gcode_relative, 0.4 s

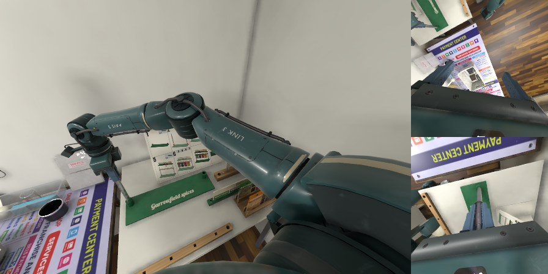R 556 35 198, -1 0 -100, 99 -17 0, 12. L 336 318 553, 0 0 -100, -68 73 1, 110. Base. Head -35 35. Camera 101 -50 605, 67 -46 -58, -57 -82 0

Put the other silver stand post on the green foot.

T1 G91 G1 X0.0 Y0.0 Z0.0 A0.0 B0.0 C0.0 S33.7
